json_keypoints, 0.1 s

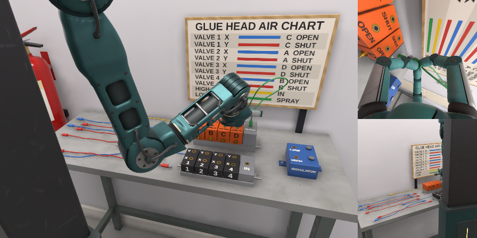R 532 -138 149, 92 -5 -40, 34 -45 83, 7, tips 0 -7 132, 13 8 137, -11 7 136. Base. Camera -194 -362 534, 72 50 -48, 54 -84 -5
{"arm": {"points": [422.1, -132.0, 196.7, 527.4, -131.5, 137.7, 536.6, -143.6, 160.2], "thumb": [0.0, -7.1, 131.9], "index": [13.5, 7.8, 136.9], "middle": [-11.3, 6.5, 136.1]}, "base": [0.0, 0.0, 0.000]}

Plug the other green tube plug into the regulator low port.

{"arm": {"points": [431.5, -190.6, 191.8, 535.7, -194.8, 131.7, 543.9, -199.2, 149.4], "thumb": [0.0, -6.7, 132.0], "index": [1.6, 1.8, 128.8], "middle": [-1.3, 0.5, 128.1]}, "base": [0.3, 0.0, 0.000]}
